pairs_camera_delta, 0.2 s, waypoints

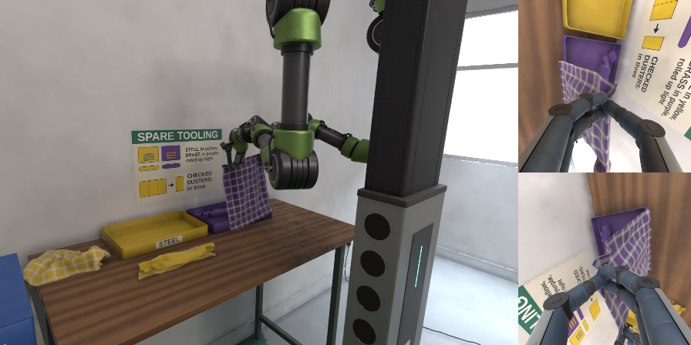R 18 -78 1328, -49 73 49, 47 69 -55, 0, tips 0 -6 144, 12 4 146, -12 4 146. L -110 -37 1214, -30 70 65, -57 -68 46, 0, tips 0 7 145, 12 -6 147, -12 -4 147. Base. Camera 1344, 4 -98 -21

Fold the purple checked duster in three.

R: position x=-16 y=+2 z=+20 rotation rx=-1.1 ry=+0.2 rz=-0.9 thumb thumb_x=+0 thumb_y=+24 thumb_z=-14 index index_x=+0 index_y=-19 index_z=-11 middle middle_x=+0 middle_y=-19 middle_z=-10 | L: position x=-17 y=+5 z=+19 rotation rx=-1.0 ry=+0.1 rz=-0.9 thumb thumb_x=+0 thumb_y=-26 thumb_z=-16 index index_x=+0 index_y=+21 index_z=-11 middle middle_x=+0 middle_y=+20 middle_z=-11 | base forward=+0 left=+0 turn_left=+0.0
